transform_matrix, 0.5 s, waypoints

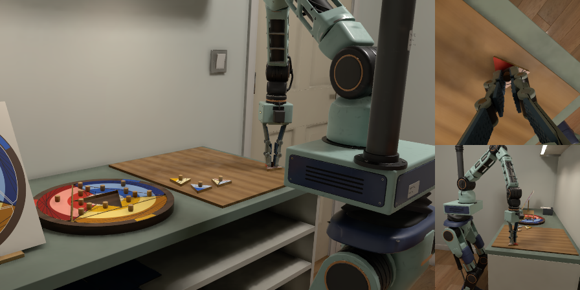R 440 -269 40, 0 0 -100, -61 -79 0, 11. Base. Camera -410 918 410, 66 -72 -22, -73 -68 4
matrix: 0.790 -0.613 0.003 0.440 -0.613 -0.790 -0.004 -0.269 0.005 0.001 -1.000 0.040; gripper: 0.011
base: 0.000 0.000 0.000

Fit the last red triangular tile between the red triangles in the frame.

matrix: 0.790 -0.613 0.003 0.440 -0.613 -0.790 -0.004 -0.266 0.005 0.001 -1.000 0.056; gripper: 0.007
